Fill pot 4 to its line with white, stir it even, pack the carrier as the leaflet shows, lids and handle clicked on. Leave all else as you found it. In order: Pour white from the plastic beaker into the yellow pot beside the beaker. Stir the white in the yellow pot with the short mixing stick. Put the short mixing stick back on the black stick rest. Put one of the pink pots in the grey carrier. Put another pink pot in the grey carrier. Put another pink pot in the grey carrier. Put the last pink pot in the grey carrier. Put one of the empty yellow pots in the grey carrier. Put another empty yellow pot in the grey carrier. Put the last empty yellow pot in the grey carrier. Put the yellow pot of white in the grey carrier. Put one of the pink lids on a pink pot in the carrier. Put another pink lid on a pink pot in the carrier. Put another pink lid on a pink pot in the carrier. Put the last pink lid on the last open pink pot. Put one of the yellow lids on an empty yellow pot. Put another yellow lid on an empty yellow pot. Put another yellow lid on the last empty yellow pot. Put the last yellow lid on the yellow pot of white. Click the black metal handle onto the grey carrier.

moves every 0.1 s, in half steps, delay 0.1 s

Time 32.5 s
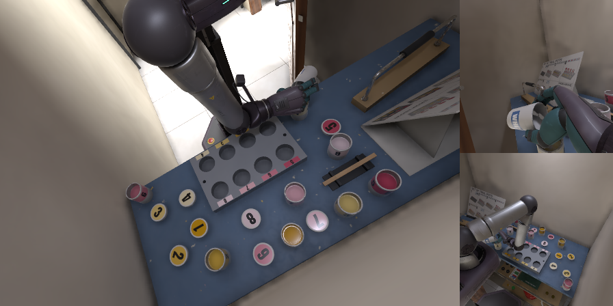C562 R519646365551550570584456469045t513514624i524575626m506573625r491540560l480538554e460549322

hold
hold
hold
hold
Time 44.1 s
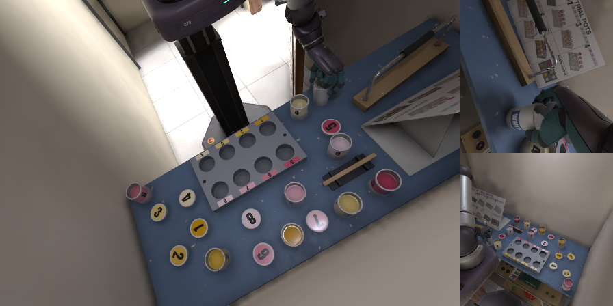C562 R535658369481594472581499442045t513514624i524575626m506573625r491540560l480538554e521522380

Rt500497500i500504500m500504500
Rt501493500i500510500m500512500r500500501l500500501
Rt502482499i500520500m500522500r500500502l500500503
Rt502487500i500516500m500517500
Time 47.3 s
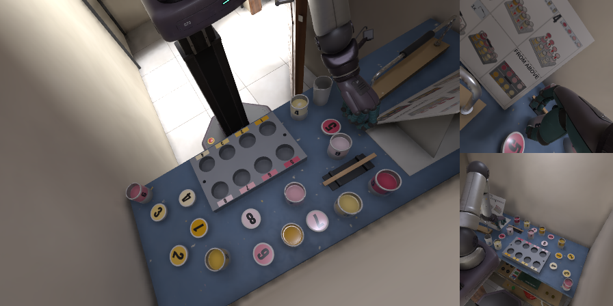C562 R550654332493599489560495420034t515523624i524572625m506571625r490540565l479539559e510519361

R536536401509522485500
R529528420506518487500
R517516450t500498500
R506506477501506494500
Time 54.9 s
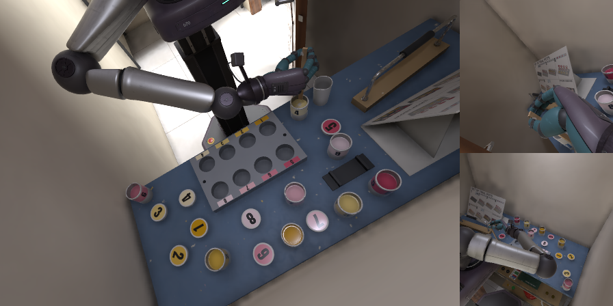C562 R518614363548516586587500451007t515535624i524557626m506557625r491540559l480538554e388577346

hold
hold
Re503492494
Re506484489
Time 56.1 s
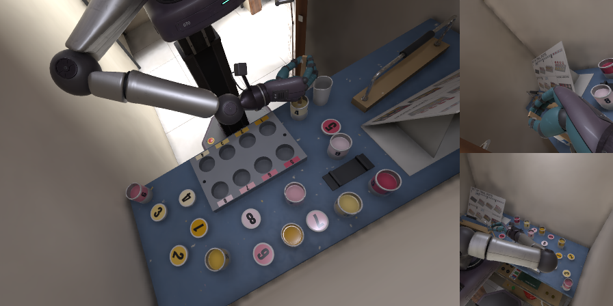C562 R518621362548514587587502451007t515535624i524557626m506557625r491540559l480538554e392575342

R500558502
R498554502
R495544495500500502500
R492532490
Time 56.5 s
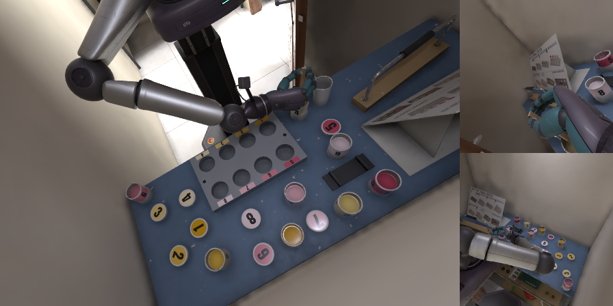C562 R518631362548514587587502451007t515535624i524557626m506557625r491540559l480538554e394582343

R480518498
R473506513
R488500530
R512498537
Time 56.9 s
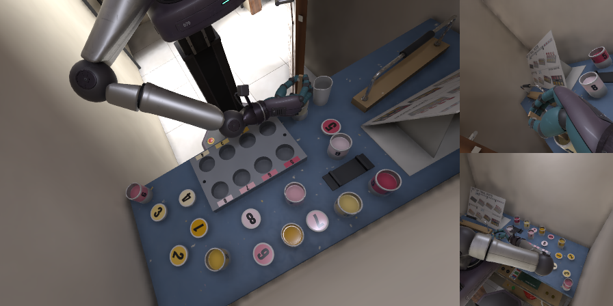C562 R515635362548514587587503451007t515535624i524557626m506557625r491540559l480538554e393583344

R536500525
R547500500e537510476
R535500474e538492468
R512498455e527482472
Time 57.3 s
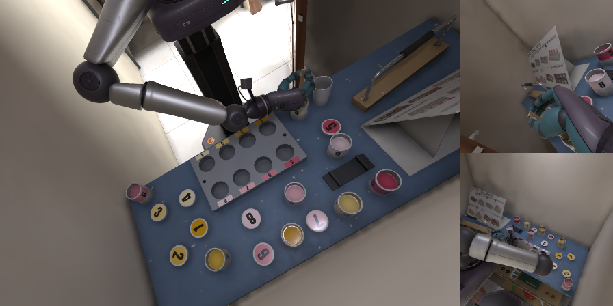C562 R519635366548514587587503451007t515535624i524557626m506557625r491540559l480538554e395585343

R483498460e502480490
R460498476e479480506
R454498506e469486517
R462500530e468492521
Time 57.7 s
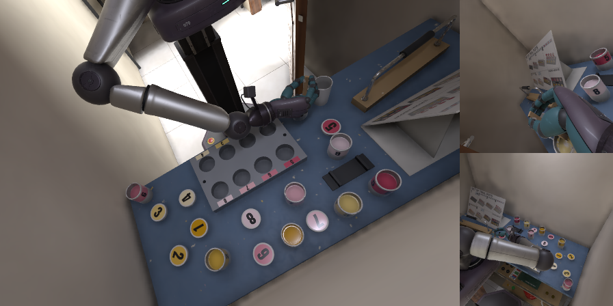C562 R519635359548514587587503452007t515535624i524557626m506557625r491540559l480538554e397582340

R490498545e483506515
R516500546e501516506
R538498525e522520492
R547500500e534516482
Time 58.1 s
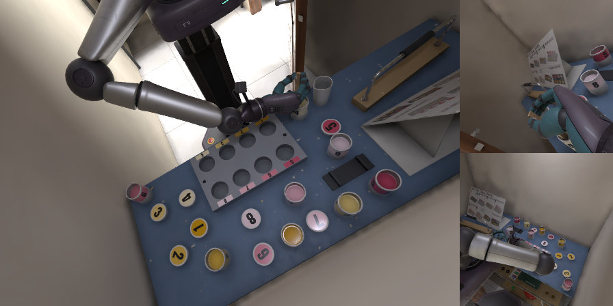C562 R515635365548514587587503451007t515535624i524557626m506557625r491540559l480538554e394582343

R533498474e532504479
R512500457e521494484
R483498460e497484495
R462500477e479482506
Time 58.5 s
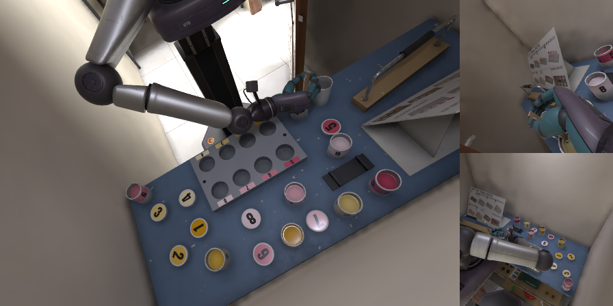C562 R521635362548514587587503452007t515535624i524557626m506557625r491540559l480538554e399583340

R454498506
R462500530
R488498545
R516500546
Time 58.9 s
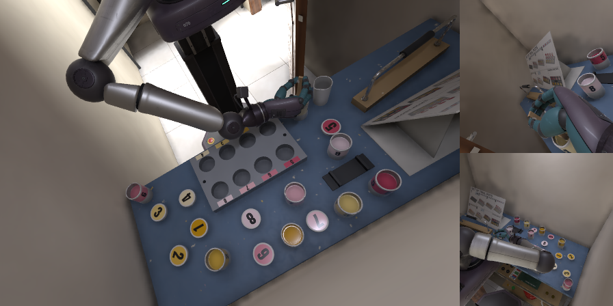C562 R515635361548514587587503451007t515535624i524557626m506557625r491540559l480538554e394581342

R538498525
R547500500
R533498474
R512500457
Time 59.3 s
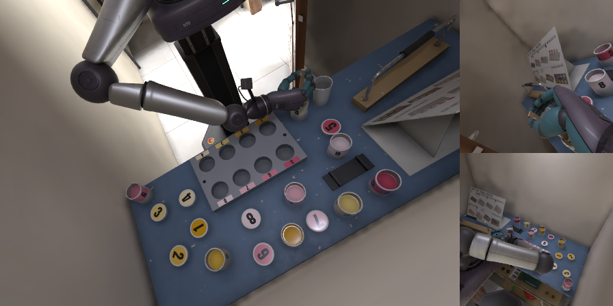C562 R519635366548514587587503452007t515535625i524557626m506557625r491540559l480538554e396583342

R483498460
R462500477
R454498506
R462500530
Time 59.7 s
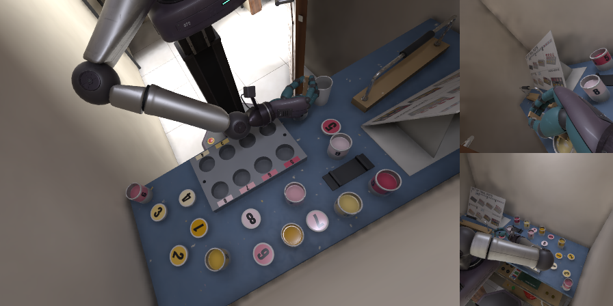C562 R519635359548514587587503452007t515535625i524557626m506557625r491540559l480538554e397582340

R488498545
R516500546
R538498525
R546500502
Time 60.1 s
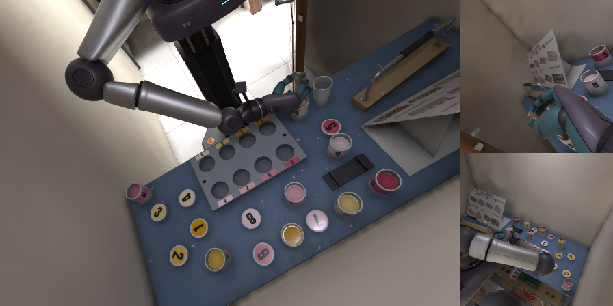C562 R515635365548514587587503451007t515535625i524557626m506557625r491540559l480538554e394582343

R533498474
R512500457
R483498460
R462500475
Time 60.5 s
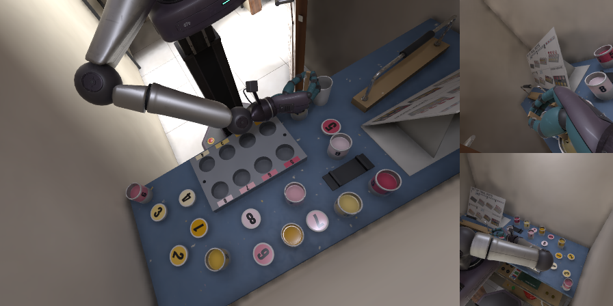C562 R521635362548514587587503452007t515535625i524557626m506557625r491540559l480538554e399583340

R454498506
R462500530
R489498547
R516500546
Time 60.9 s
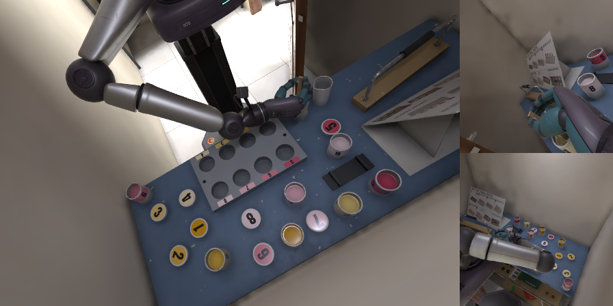C562 R515635361548514587587503451007t515535625i524557626m506557625r491540559l480538554e394581342

R538498525
R547500500
R533498474
R512500457
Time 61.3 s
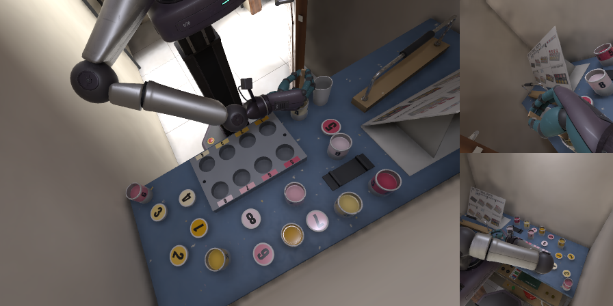C562 R519635366548514587587503452007t515535625i524557626m506557625r491540559l480538554e396583342

R481498460
R460500474
R454498506
R464500530
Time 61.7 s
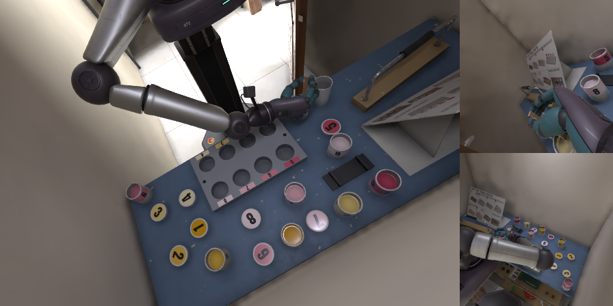C562 R519635359548514587587503452007t515535625i524557626m506557625r491540559l480538554e397581340

R489498547
R516500546
R538498525
R547500500
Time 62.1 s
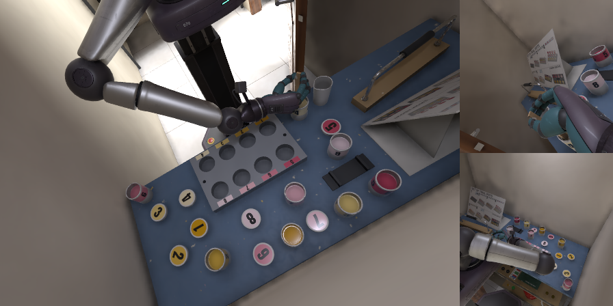C562 R515635365548514587587503451007t515535625i524557626m506557625r491540559l480538554e394582343

R533498474
R512500457
R481498460
R462500475
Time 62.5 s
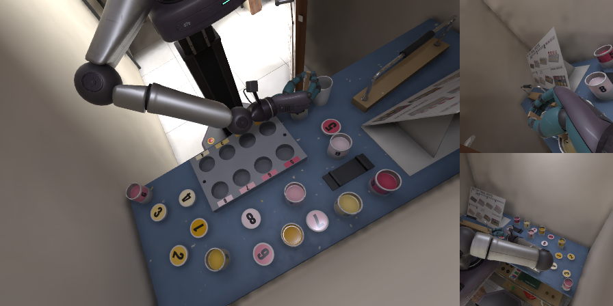C562 R521635362548514587587503452007t515535625i524557626m506557625r491540559l480538554e399583340

R460498505
R473500528
R488498530
hold
